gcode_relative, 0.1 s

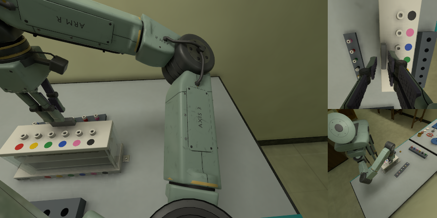R 340 394 206, -1 0 -100, -88 -48 1, 22. Base. Head 26 46. Camera 228 35 481, 62 30 -72, 44 -90 0

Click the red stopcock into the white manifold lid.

G91 G1 X10.6 Y8.2 Z1.6 A0.0 B0.0 C-5.2 S25.8
